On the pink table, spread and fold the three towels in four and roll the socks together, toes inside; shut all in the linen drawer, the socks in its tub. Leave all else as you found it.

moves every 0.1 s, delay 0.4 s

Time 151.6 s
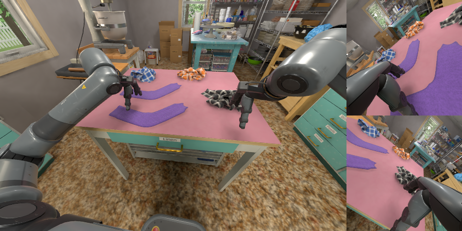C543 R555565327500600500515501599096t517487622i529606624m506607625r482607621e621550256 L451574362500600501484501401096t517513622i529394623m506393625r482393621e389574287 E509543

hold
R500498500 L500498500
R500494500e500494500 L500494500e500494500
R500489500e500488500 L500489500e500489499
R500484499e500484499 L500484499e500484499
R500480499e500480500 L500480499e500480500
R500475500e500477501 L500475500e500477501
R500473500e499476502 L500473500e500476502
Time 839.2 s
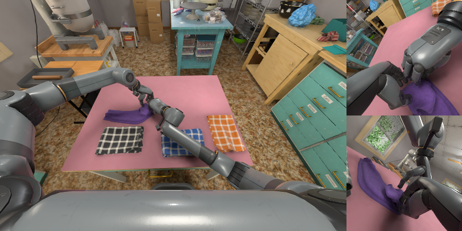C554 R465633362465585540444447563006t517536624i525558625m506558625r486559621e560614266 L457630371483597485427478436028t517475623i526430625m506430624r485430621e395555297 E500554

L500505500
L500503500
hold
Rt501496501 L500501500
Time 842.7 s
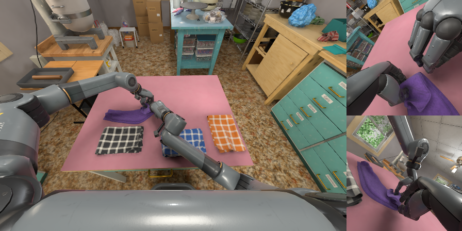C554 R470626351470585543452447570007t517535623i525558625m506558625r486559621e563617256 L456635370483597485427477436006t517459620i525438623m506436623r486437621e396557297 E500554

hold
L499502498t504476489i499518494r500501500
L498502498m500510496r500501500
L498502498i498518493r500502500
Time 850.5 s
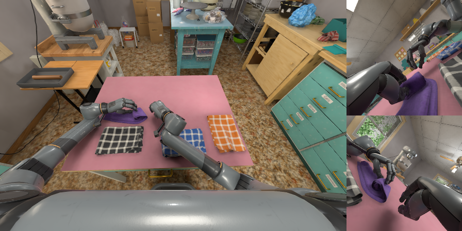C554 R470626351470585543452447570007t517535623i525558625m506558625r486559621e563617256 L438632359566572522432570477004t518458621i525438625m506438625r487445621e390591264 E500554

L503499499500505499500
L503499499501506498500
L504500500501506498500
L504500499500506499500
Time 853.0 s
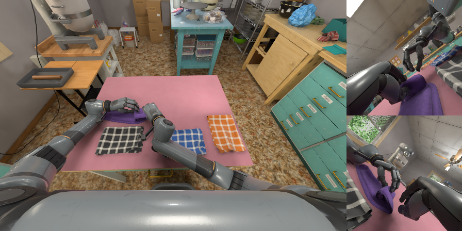C554 R461624346475585547460447575007t517535623i525558625m506558625r486559621e557616261 L442631358573568509433574491003t518458621i525438625m506438625r487445621e395591274 E500554

R487505497500505500500
R488506497501503500500
R490509498500502500500
R494511500
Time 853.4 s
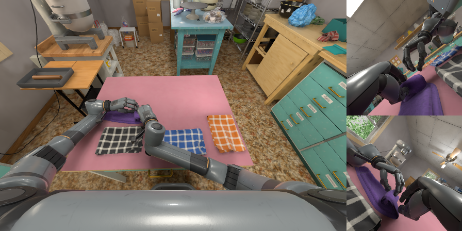C554 R455625344479585548467447578007t517535623i525558625m506558625r486559621e553614266 L442631358573568509433574491003t518458621i525438625m506438625r487445621e395591273 E500554

R497510500
R499508500
R500506500
R500503500
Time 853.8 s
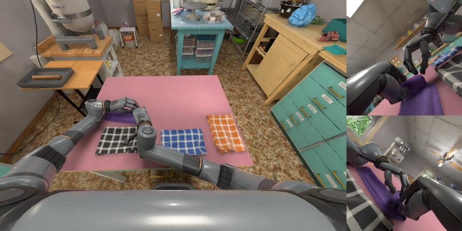C554 R450628343482585549470447580007t517535623i525558625m506558625r486559621e548614265 L442631358573568509433574491003t518458621i525438625m506438625r487445621e395591274 E500554

hold
hold
hold
hold
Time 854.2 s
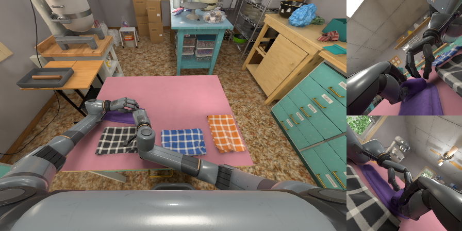C554 R449631343482585549470447580007t517535623i525558625m506558625r486559621e548614265 L441631358573568509433574491003t518458621i525438625m506438625r487445621e395591274 E500554

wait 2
Ri500499500
hold
Lt503476488
L499499500500501502500t502482492i499516494m500509496
L497497500500501504500t501487495i499513496m500508497
L496494499499500507500t501491497i499510497m500506498r500498500
L495492499498500510500t500499500i500506498m500503499r500496500
L497490499498500513500t499512502i500496500m500495500r499489500
L500489500499500514500t499507502i500501500m500500499r500495500
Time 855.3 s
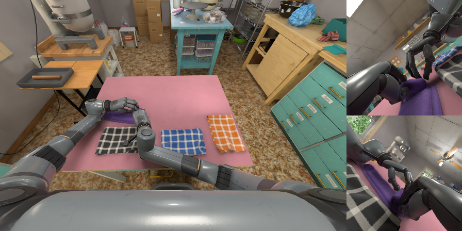C554 R449631343482585549470447580006t517535623i524558625m506558625r486559621e548614265 L441631358572569509431572491004t518459621i525438625m506438625r487445621e394590274 E500554

Ri500501500 L501489500499500514500t500512501i501494500m500495500r499493500
L501490499498500515500t500504500i500499500m500499500r500499500
L502491499498500515500t500506500i501494500m500494500r499494500
L502492500498500514500t500500499i500499500m500499500r500499500
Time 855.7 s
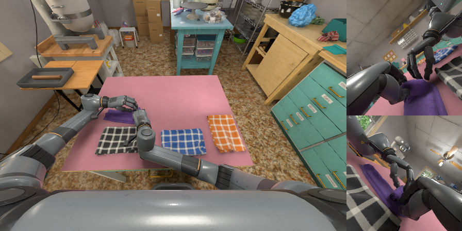C554 R449632343482585549470447580006t517535623i524558625m506558625r486559621e548615265 L439628358559581507420559489013t517466623i525437625m506437625r486438621e388583272 E500554

L503494500498500514500t500505500i501494500m500494500r499494500
L504496500498500515500t500501500i500499500m500499500r500499500
L506496499498500515500t500506500i501494500m500494500r499494500
L507496499498500515500t500501500i500499500m500499500r500499500
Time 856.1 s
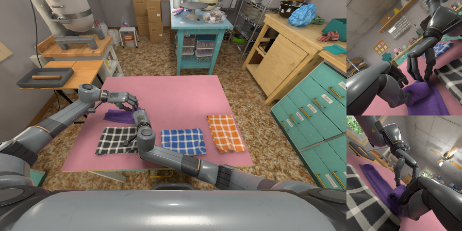C554 R449632343482585549470447580007t517535623i525558625m506558625r486559621e548614265 L439624358539592505409540488024t517473624i525433625m506433625r486433621e383575273 E500554

L508497499498500515500t500506500i501494500m500494500r499494500
L509497500498499514500t500502500i500499500m500499500r500499500
L509498500498499514500t500506500i501495500m500495500r499495500
L509498499498500515500t500501500i500499500m500499500r500499500
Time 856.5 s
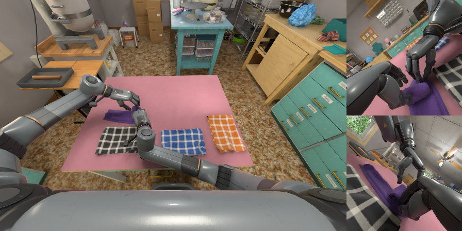C554 R449632343482585549470447580007t517535623i525558625m506558625r486559621e548614265 L441622357517598502402517487032t517477623i526429625m506428625r485429621e382567276 E500554

L511499499498501515500t500505500i500495500m500495500r500495500
L511501499497500515500t500501500i500499500m500499500r500499500
L510504499498500513500t500505500i500496500m500496500r500496500
L509505499499500512500t500501500i500499500m500499500r500499500
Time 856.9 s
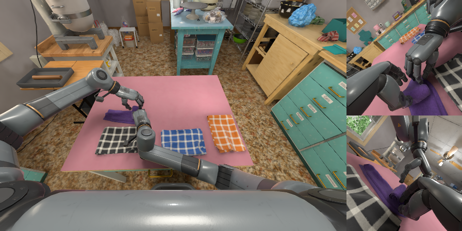C554 R449631343482585549470447580007t517535623i525558625m506558625r486559621e548614265 L444622357495600499401495485040t517482623i526425625m506424625r485425621e384561282 E500554

L508504499499500509500t500504500i500497500m500497500r500497500
L506503499499500506500t500502500
L504502500499500503500
hold
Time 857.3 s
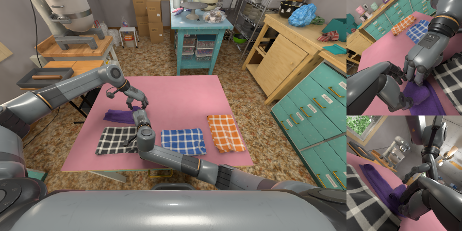C554 R449631343482585549470447580007t517535623i525558625m506558625r486559621e548614265 L447623356474596496405473486047t517485624i526421625m506421625r485421621e388558289 E500554

hold
R500498499 L500500499500501500500t500501500i500499500m500499500r500499500
R501495497 L501500499500501501500t500502500i500498500m500498500r500498500
R502493495 L502500499
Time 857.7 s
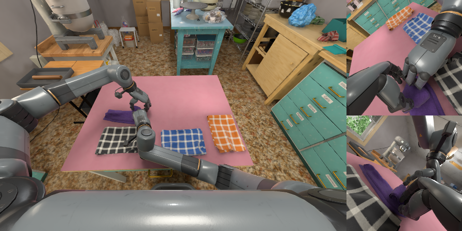C554 R449631343482585549470447580007t517535623i525558625m506558625r486559621e548614265 L449624356466594494407465486051t516487624i527420625m506419625r484419621e390558292 E500554

R502491494 L503501499500501501500t500502500i500498500m500498500r500498500
R504490493 L502502498t500502500i500498500r500498500
R506490492 L502502498500501501500m500498500r500498500
R509493491500499500500 L502503497500501501500m500499500
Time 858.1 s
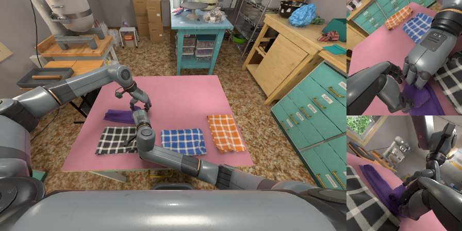C554 R450630343481585549470447580007t517535623i525558625m506558625r486559621e548615264 L450624356465593494407465487054t516488624i527418625m506418625r484418621e391558292 E500554

R511494492 L503503497500501501500t501501500i500499500m500499500
R512495493500498500500e515500498 L502504496500501501500
R513496494500497500500 L501504496t500501500r500499500
R514497495500497500500 L501505497t500501500
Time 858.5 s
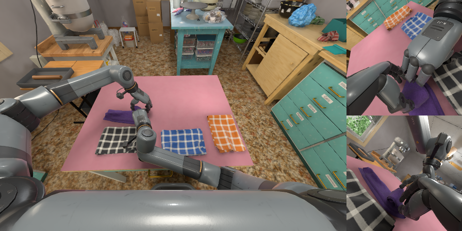C554 R452626339481585549470447580007t517535623i525558625m506558625r486559621e551616262 L451625355464593495408463489057t516490624i527416625m506416625r484416621e391558293 E500554

R514498495500498500500 L501505497
R514498495500498500500 L500507498
R513499496500497500500 L499508499
R512499496500497500500 L500508499
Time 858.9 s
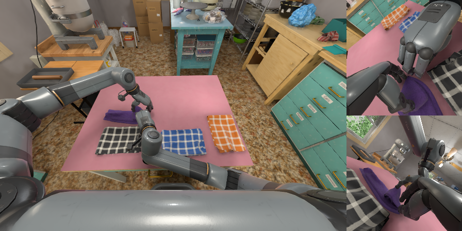C554 R457624336479585549467447578007t517535623i525558625m506558625r486559621e558616260 L451627354463593495408462490059t517491624i527416625m506415625r484415621e391559292 E500554

R511499497500498500500 L500508499
R508500498500498500500 L500506499
R506500498 L500504499
hold
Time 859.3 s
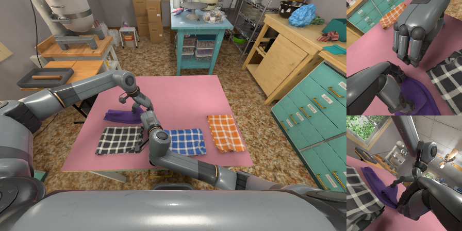C554 R463623334477585548464447577007t517535623i525558625m506558625r486559621e565616258 L451630353463593495408462490059t517491624i527416625m506415625r484415621e391560292 E500554

L500501500500501501500i500499500
hold
Li500498500
Lm500499500
